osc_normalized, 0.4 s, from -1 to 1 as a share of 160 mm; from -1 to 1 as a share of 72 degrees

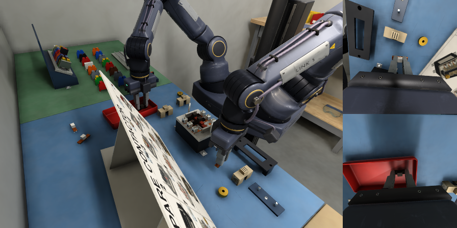R 473 -196 25, 0 0 -100, -100 6 0, 27. L 470 184 48, 0 0 -100, 100 7 0, 13. Camera 834 342 479, -55 -56 -61, -74 67 5

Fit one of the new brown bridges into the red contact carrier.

[0.000, 0.000, 0.000, 0.000, 0.000, 0.000, 0.51, -0.097, -0.233, 0.454, -0.001, 0.000, -0.079, 0.83]
